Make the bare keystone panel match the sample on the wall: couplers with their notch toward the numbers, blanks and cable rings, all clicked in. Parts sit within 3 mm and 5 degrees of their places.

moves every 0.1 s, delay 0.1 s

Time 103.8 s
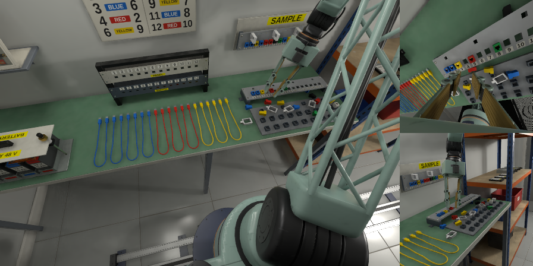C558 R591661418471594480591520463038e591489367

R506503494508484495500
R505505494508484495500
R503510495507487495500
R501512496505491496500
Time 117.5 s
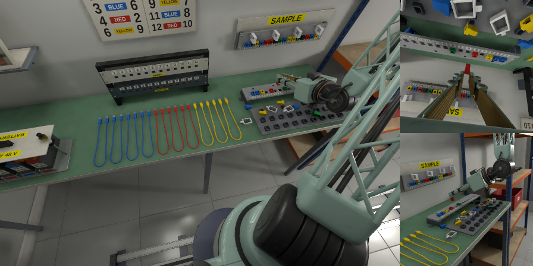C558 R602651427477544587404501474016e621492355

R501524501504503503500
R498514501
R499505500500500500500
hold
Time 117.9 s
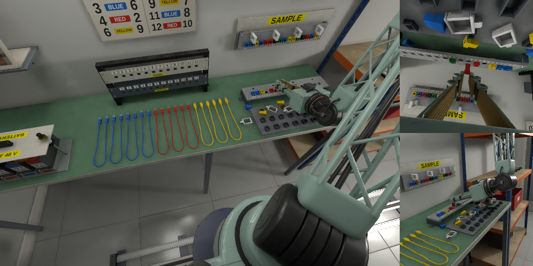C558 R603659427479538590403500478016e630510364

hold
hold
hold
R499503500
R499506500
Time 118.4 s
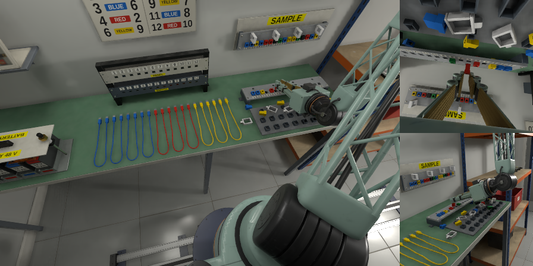C558 R603659427479538590403500477016e630510364

R499507500
R499506500
R500508500
R500510500
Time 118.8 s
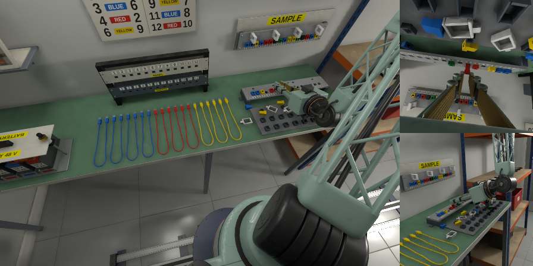C558 R602662427479538590403500477016e631513366

R499509500
hold
hold
hold
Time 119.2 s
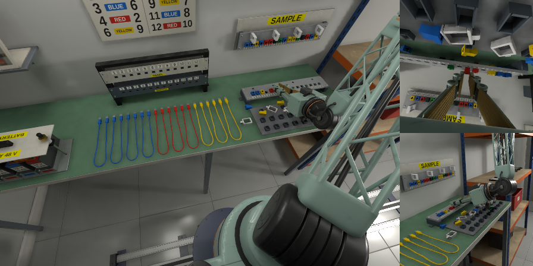C558 R602664427479538590403500477016e633516368

R500499500500500501510
hold
R500500500
hold
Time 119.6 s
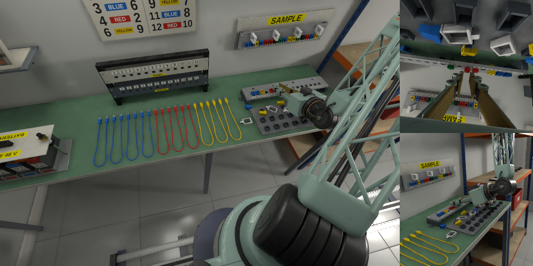C558 R602664427479538590403500478027e632516367

R500497496499499499500
R500490487497498497500
R497485481493496494503
R489487481490492492500
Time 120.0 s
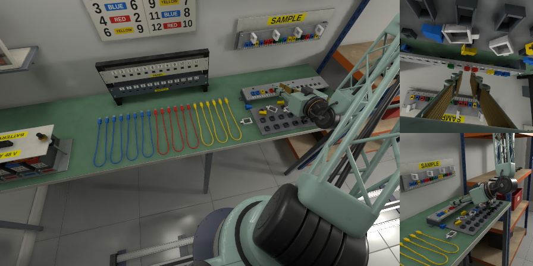C558 R602663424479540589403501476027e632512365

R482491485488489490500
R480494488488488489500
R480496491488487489500
R481498493489487489500
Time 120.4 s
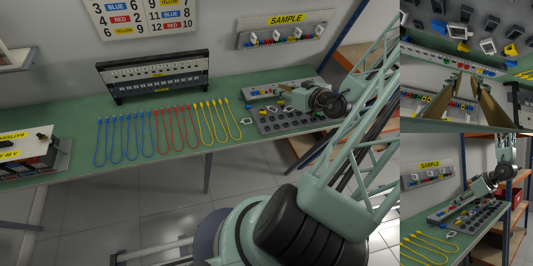C558 R596658418474555579408511463030e622494356

R481499495489486489500
R482499496489486490500
R483500496489486490500
R483500495489486489500
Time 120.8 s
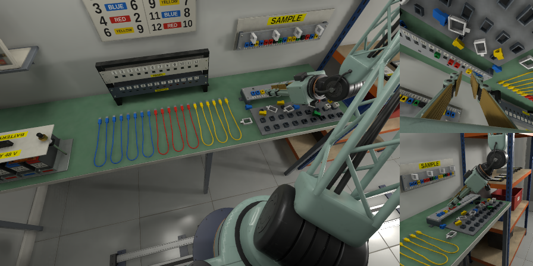C558 R588658415470570565420518443030e608481351

R484500496490487489500
R484500496490487490500
R485500496490486491500
R485500496490486491500
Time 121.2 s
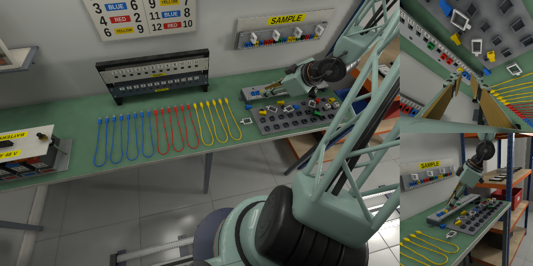C558 R581658413470583548436520426030e595473348

R486500496490487491500
R487500497492489492500
R488500497493490493500
R488500497493490494500
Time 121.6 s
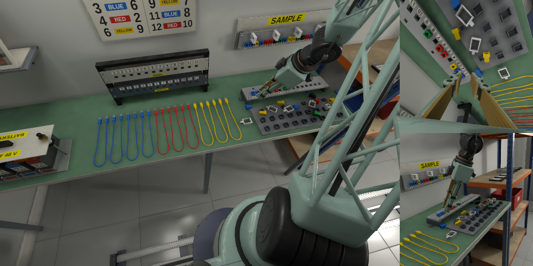C558 R575658411474591531454516413030e584469348

R486501497493490495500
R487501496493490494500
R487501495494490493500
R487500496494490493500
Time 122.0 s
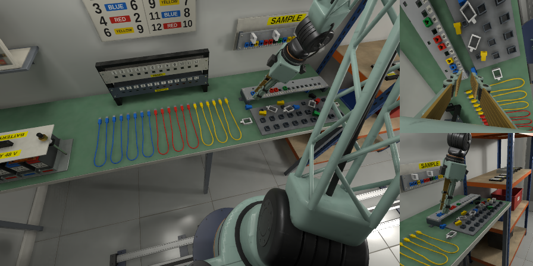C558 R570658410479596518469511406030e575468349

R487500496494490492500
R486501496495489491500
R485502496496489490500
R486503496497489489500
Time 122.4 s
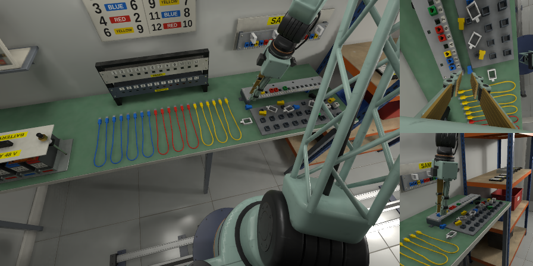C558 R564658408488599508485506401030e566468350

R485504497497489488500
R485507496497489488500
R486511496498488489500
R489515497498489490500
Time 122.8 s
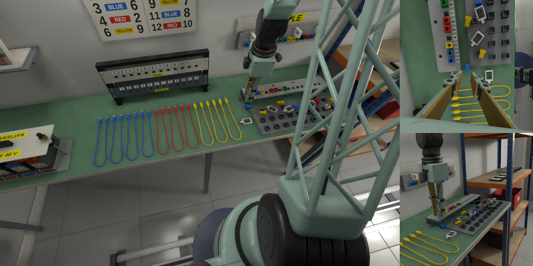C558 R558660407504600504502504400030e553469353

R494519498498492491500
R499519500499495494500
R501512500500497497500
hold
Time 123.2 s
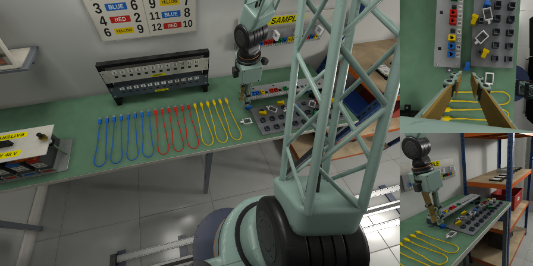C558 R555667406516599502515500401030e544474360

hold
hold
R500500500
hold
R501504500
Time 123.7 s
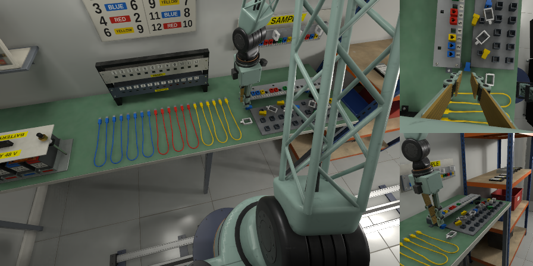C558 R555668406516599503516500401030e543475360

R502509500500501499500
R503514500
R502515500
R502513500
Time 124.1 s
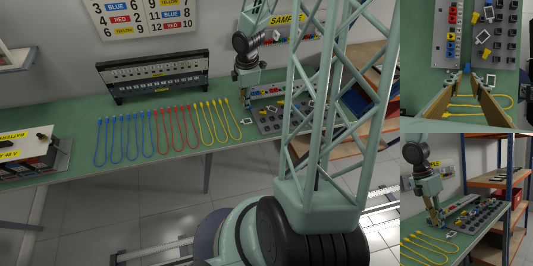C558 R556672406517598503515500401030e543477363

R502511500
R502507500
R501504500
hold
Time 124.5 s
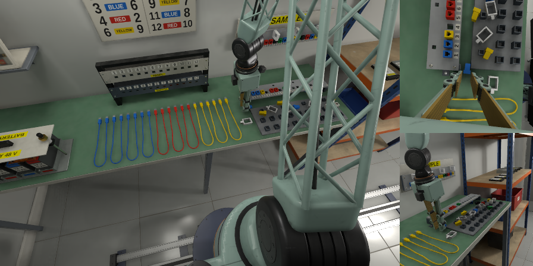C558 R557676406517598503515500401030e544481367

hold
hold
R500500500500500500483
hold
hold
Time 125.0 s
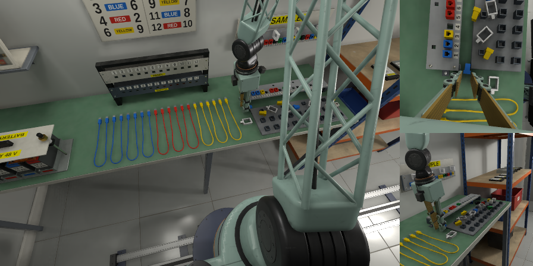C558 R557677406517598503515500401030e544481367

hold
hold
hold
R500499500
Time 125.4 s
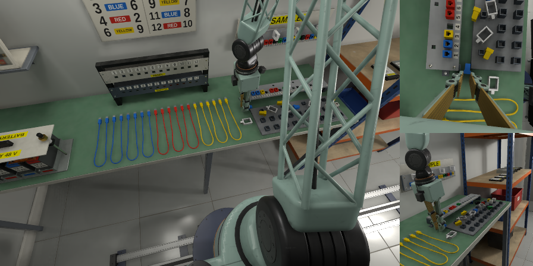C558 R557677406517598503515500401021e544481368

R500495500
R500491499
R500485499
R498481499
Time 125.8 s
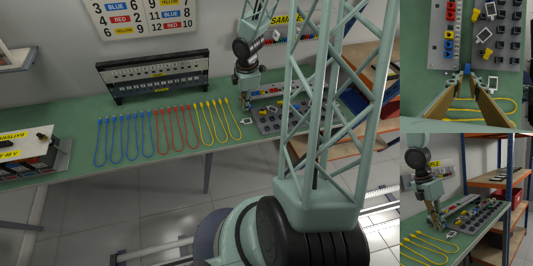C558 R557675406517598503515500401021e544480366

R492480499499499500500
R485485501499497500500
R479499502499496500500
R478512502500496500500
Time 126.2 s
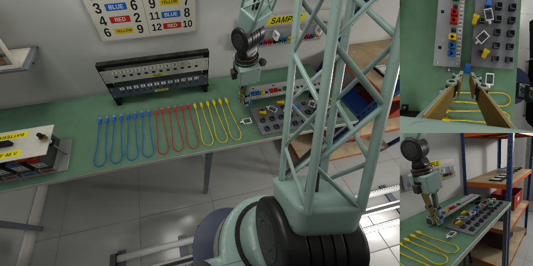C558 R553667406517598503517500401021e542474360

R484519502500497500500
R492517500500498501500
R497509500
hold
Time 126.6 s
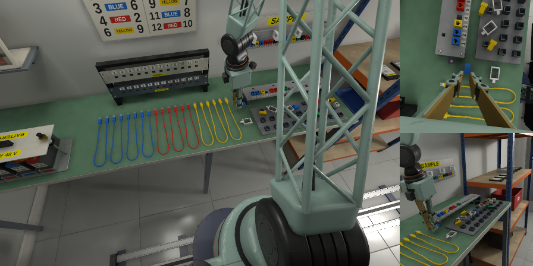C558 R547673406518598503522499402021e536479364

hold
hold
R501505500
R501508500501499499500
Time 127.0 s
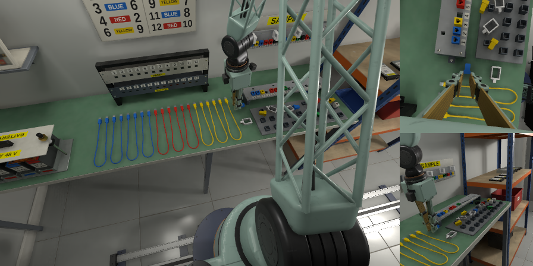C558 R546674406517599503522500402021e536479365

R501508500
R500504499
hold
hold
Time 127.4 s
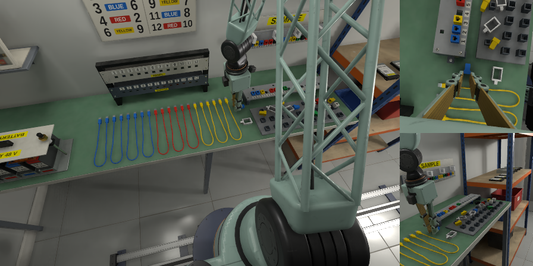C558 R547677406518598504523500403021e536481367

R500500500
hold
R500500500500500500510
hold
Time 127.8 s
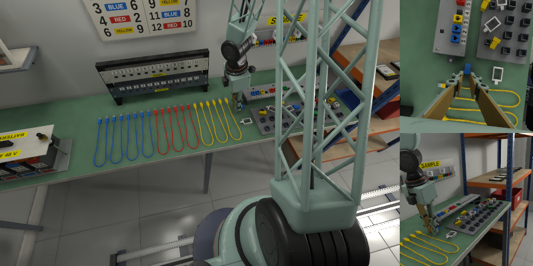C558 R547677406518598504523500403021e536481367

hold
hold
R500499500
R499491500
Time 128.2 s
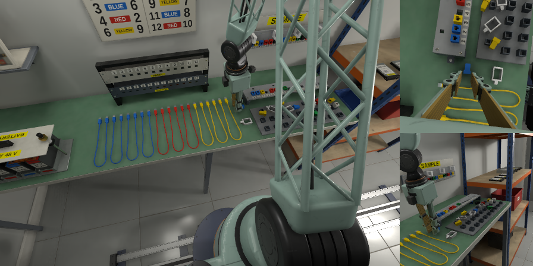C558 R546677406517598504523500403031e536481367

R497482499500500499500
R494474499501500495500
R493474499502500491500
R495488500502500491500
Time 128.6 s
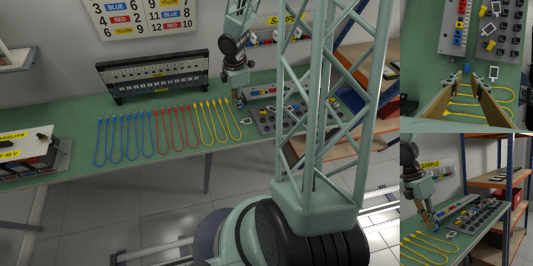C558 R545668406522597506523501403031e534476361

R500504501500500494500
R502509502499500497500
R501503500
hold
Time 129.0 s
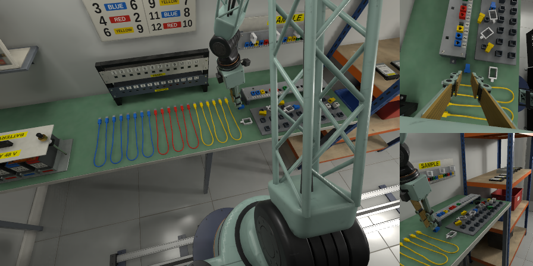C558 R545668406529596506523499403031e528477361

hold
R502505500501500499500
R503510500501499499500
R504514500
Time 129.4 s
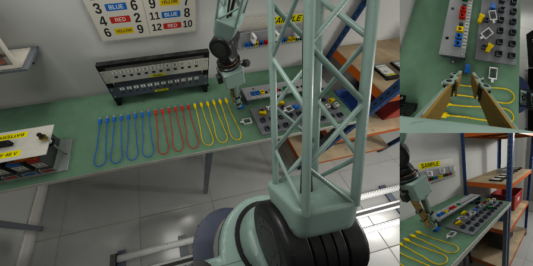C558 R545670406529595507523500403031e528477361

R505514500
R504513501
R503510501
R502505500
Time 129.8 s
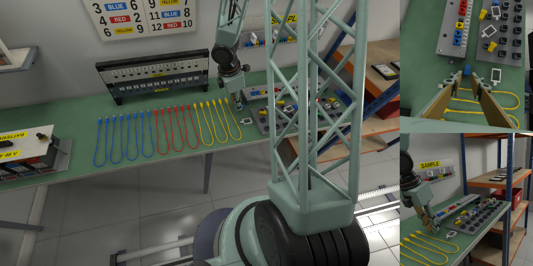C558 R547675406530595507524500403031e528481366

R501503500
hold
hold
hold
R500500500500500499482
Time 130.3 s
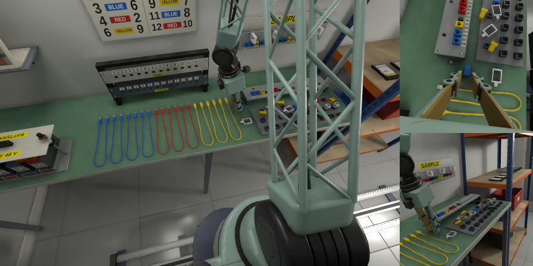C558 R547677406530595507524500403031e528483367

hold
R500500500500500500500
hold
hold
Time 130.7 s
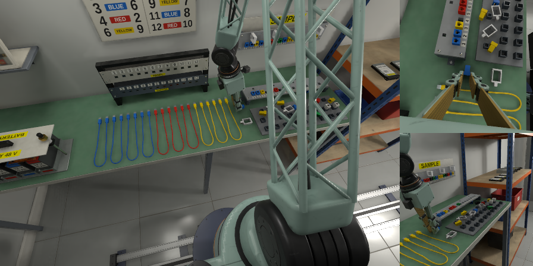C558 R547676406530595507524500403021e528483367

hold
R500498500
R500489501500500501500
R500479500500500502500
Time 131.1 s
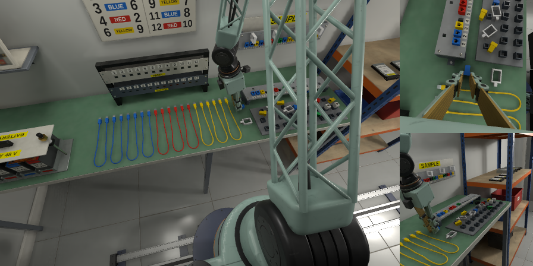C558 R547676406530595507524500403021e528483367

R503473500499502505500
R505472502498503508500
R508475504497503510500
R510479505497503511500
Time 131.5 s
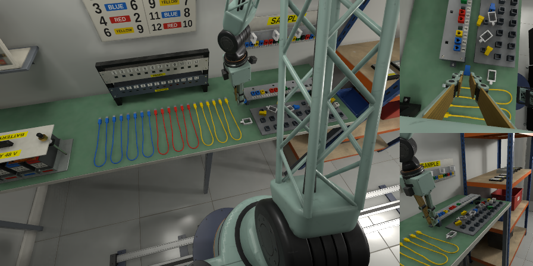C558 R548664407522597506521501402021e534474359

R513483506497504511500
R514486506497504511500
R515488507497504512500
R516490508496504513500
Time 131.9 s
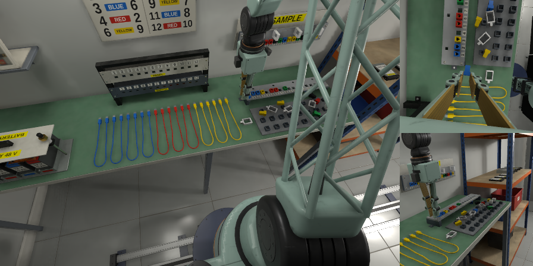C558 R554657409507600500516499401021e547469353

R519491509496504515500
R521493510496504517500
R522493510496504519500
R522494511496504520500
